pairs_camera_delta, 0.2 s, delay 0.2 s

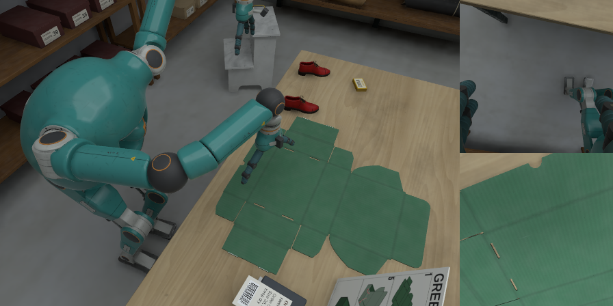R 112 29 1004, 6 66 75, 69 -57 44, 126, tips 0 -101 126, 12 102 129, -12 102 129. L 52 -416 1244, 2 66 75, -34 71 -62, 126, tips 0 75 145, 12 -74 147, -12 -74 147. Base. Camera 1674, -1 -66 -75

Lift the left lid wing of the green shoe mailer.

R: position x=+19 y=+54 z=-6 rotation rx=-2.5 ry=+2.8 rz=+4.5 thumb thumb_x=+0 thumb_y=-1 thumb_z=-1 index index_x=+0 index_y=+0 index_z=+0 middle middle_x=+0 middle_y=+0 middle_z=+0 | L: position x=+0 y=+0 z=+0 rotation rx=+0.0 ry=-0.1 rz=+0.1 | base forward=+0 left=+0 turn_left=+0.0
